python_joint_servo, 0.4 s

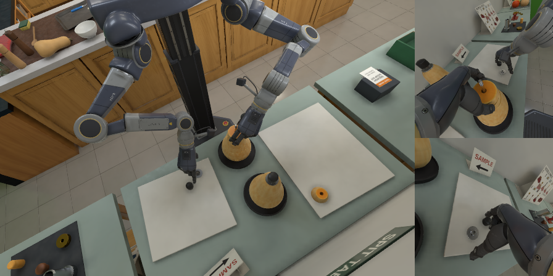R joints 49 73 -125 113 22 -81 117, 422 -213 66, 2 -1 -100, 86 -51 2, 70, tips 15 -12 123, 15 102 125, 7 44 74, -10 40 66, -21 39 60. L joints 44 62 -87 102 80 -56 11, 417 -2 186, -29 -29 -91, -66 75 -3, 62, tips 16 -7 125, 23 -83 126, 7 -85 126, -11 -43 56, -22 -41 51. Torso joints 636. Base. Camera 757 -198 866, -48 11 -87, 45 88 -14
right.servo_j([0.858, 1.282, -2.186, 1.968, 0.379, -1.412, 2.043])
right.gripper.move(0.070)
right.move_thumb(0.015, -0.012, 0.123)
right.move_index(0.015, 0.102, 0.125)
right.move_middle(0.007, 0.044, 0.074)
right.move_ring(-0.010, 0.040, 0.066)
right.move_little(-0.021, 0.039, 0.060)
left.servo_j([0.764, 1.086, -1.526, 1.782, 1.403, -0.979, 0.196])
left.gripper.move(0.062)
left.move_thumb(0.016, -0.007, 0.125)
left.move_index(0.023, -0.083, 0.126)
left.move_middle(0.007, -0.085, 0.126)
left.move_ring(-0.011, -0.043, 0.056)
left.move_little(-0.022, -0.041, 0.051)
torso.move(0.636)
base.move(0.000, 0.000, 0.000)

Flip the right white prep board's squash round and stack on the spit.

right.move_index(0.016, 0.105, 0.124)
right.move_middle(0.007, 0.043, 0.075)
right.move_ring(-0.010, 0.040, 0.065)
left.servo_j([0.764, 1.088, -1.525, 1.784, 1.401, -0.979, 0.198])
left.gripper.move(0.070)
left.move_thumb(0.015, -0.002, 0.125)
left.move_index(0.024, -0.087, 0.126)
left.move_middle(0.007, -0.090, 0.126)
